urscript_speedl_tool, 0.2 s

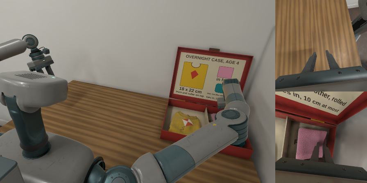R 588 608 827, 34 93 13, 92 -30 -26, 14. L -455 480 885, 33 94 -10, -27 -1 -96, 42. Base. Camera 651, 3 48 88, 100 -6 0

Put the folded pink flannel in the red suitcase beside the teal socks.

speedl(in_tool([0.008, 0.006, -0.073, 0.14, 0.19, 0.06]), a=5) # right
rq_move(213) # right
speedl(in_tool([0.002, 0.001, -0.001, 0.00, 0.00, 0.00]), a=5) # left
rq_move(172) # left
set_base([0.000, 0.000, 0.00])
